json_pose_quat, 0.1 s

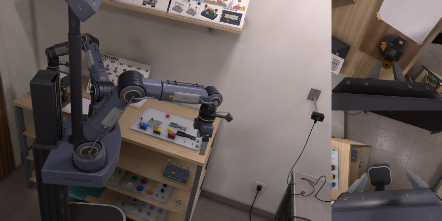R 527 -188 360, 0 0 -100, 0 -100 0, 110. L -317 609 125, 0 0 -100, 9 -100 0, 33. Base. Camera 272 -1218 1136, 7 85 -52, 99 -1 13
{"right": {"position": [0.527, -0.188, 0.360], "rotation": [0.001, 1.000, -0.001, 0.000], "gripper": 0.110}, "left": {"position": [-0.317, 0.609, 0.125], "rotation": [0.002, 0.999, 0.045, 0.002], "gripper": 0.033}, "base": [0.000, 0.000, 0.000]}

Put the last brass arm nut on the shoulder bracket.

{"right": {"rotation": [0.000, 1.000, -0.001, 0.000]}, "left": {"position": [-0.310, 0.608, 0.143], "rotation": [-0.001, 0.999, 0.053, -0.001]}}
